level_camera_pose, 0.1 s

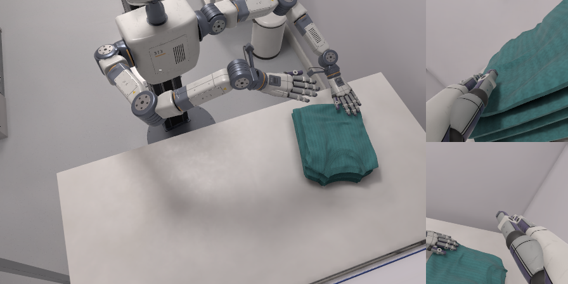R 215 950 689, 33 92 20, 94 -31 -14, 30, tips 55 104 74, 27 144 97, 5 154 102, -18 145 97, -40 123 85. L 520 1299 845, 16 91 -39, -34 42 84, 30, tips 55 -104 74, 27 -144 97, 4 -153 102, -17 -145 98, -40 -123 85. Base. Camera 1333, -3 89 46, 100 4 0
R554738422533592520594469486030t500500500i500500500m500500500r500500500l500500500 L630825461516591461466542584030t500500500i500500500m500500500r500500500l500500500 B500500500

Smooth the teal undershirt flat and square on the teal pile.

R554738422533592520594469486029i500499501m500499501 L630826462516591461466542584029r499500500l500501500
